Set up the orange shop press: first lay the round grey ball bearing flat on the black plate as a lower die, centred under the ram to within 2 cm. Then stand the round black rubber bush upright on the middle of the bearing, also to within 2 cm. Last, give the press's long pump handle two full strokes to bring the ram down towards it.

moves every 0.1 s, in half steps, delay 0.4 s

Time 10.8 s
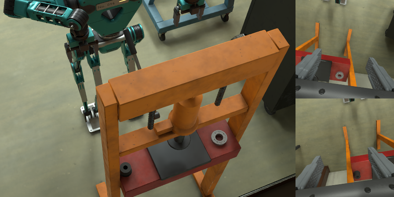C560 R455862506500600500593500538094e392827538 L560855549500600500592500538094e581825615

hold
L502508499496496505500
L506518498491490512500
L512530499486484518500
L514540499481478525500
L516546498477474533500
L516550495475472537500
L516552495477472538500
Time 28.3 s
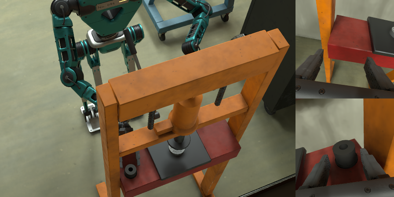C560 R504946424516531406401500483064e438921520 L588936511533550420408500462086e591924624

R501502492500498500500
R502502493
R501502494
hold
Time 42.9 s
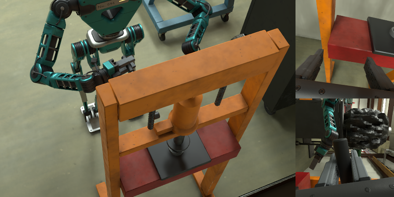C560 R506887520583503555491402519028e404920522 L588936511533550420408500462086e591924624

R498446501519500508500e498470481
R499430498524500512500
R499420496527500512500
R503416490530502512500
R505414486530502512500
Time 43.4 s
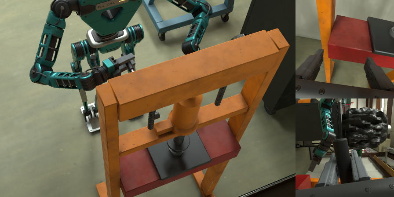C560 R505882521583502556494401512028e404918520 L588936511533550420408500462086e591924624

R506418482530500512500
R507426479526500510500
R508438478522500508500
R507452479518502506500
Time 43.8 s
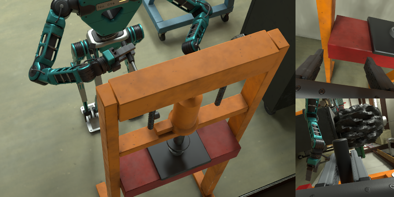C560 R505864521583497556504401490028e405908515 L588936511533550420408500462086e591924624

R505468484514502505500
R503482488507502502500
R502494493503502500500
hold
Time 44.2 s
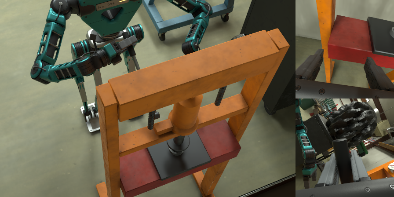C560 R507846517583493555512406469028e410898510 L588936511533550420408500462086e591924624

hold
R500502497500500500516
hold
hold
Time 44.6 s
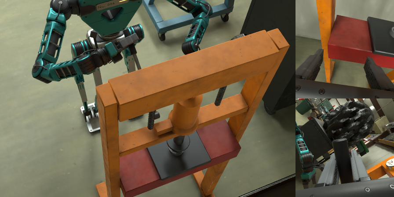C560 R508841515584492554515408463028e412895509 L588936511533550420408500462086e591924624

hold
hold
hold
R498500497500500500540
R483502488500500500540
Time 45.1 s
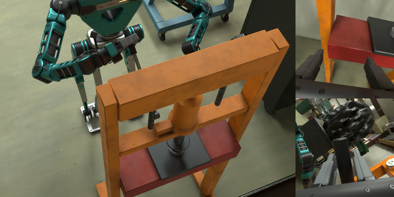C560 R508841515584492554515408463042e412895509 L588936511533550420408500462086e591924624

R466502479500500500540e474500505
R455504472500500500533
R451506470500500500500
R455506472
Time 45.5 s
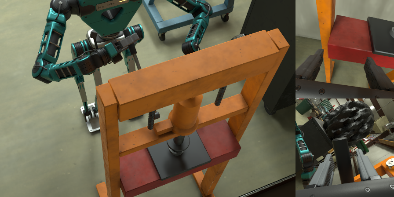C560 R507841515584492554515408463052e412895509 L588936511533550420408500462086e591924624

R459504474
R464502477
R471502479
R484502489
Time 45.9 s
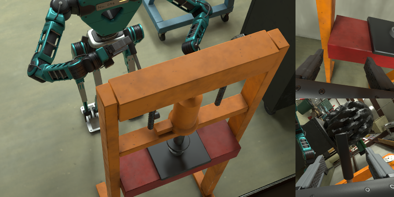C560 R498842509584492554515408463088e406895511 L588936511533550420408500462086e591924624

hold
hold
hold
hold
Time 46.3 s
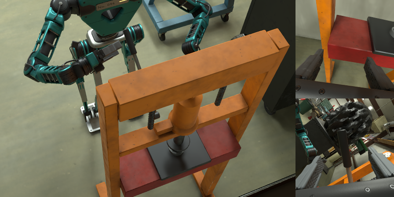C560 R490843503584492554515408463094e403896512 L588936511533550420408500462086e591924624

R500500500
hold
hold
hold
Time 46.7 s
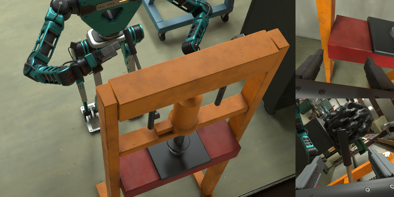C560 R490843504584492554515408463094e402896512 L588936511533550420408500462086e591924624

hold
hold
hold
hold
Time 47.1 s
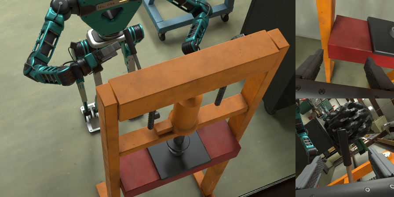C560 R490843504584492554515408463094e402896512 L588936511533550420408500462086e591924624

done
